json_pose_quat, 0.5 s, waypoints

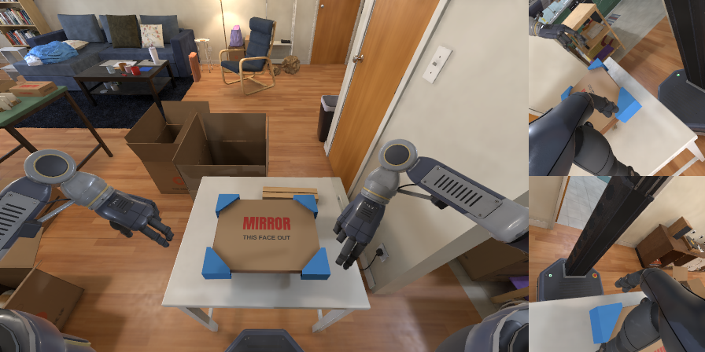R 333 -221 231, 0 0 -100, -78 63 0, 96, tips 15 -9 124, 24 102 125, 7 103 125, -10 40 66, -21 39 60. L 351 299 237, 0 0 -100, 17 98 0, 92, tips 15 6 125, 23 -100 126, 7 -101 125, -10 -40 66, -21 -39 59. Base. Head 0 46. Camera 114 0 707, 70 0 -72, 0 -100 0
{"right": {"position": [0.333, -0.221, 0.231], "rotation": [0.000, 0.431, -0.902, -0.001], "gripper": 0.096, "thumb": [0.015, -0.009, 0.124], "index": [0.024, 0.102, 0.125], "middle": [0.007, 0.103, 0.125], "ring": [-0.010, 0.040, 0.066], "little": [-0.021, 0.039, 0.060]}, "left": {"position": [0.351, 0.299, 0.237], "rotation": [0.001, 0.088, 0.996, -0.001], "gripper": 0.092, "thumb": [0.015, 0.006, 0.125], "index": [0.023, -0.100, 0.126], "middle": [0.007, -0.101, 0.125], "ring": [-0.010, -0.040, 0.066], "little": [-0.021, -0.039, 0.059]}, "base": [0.000, 0.000, 0.000], "head": [0.000, 0.799]}

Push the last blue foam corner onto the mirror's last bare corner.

{"done": true}
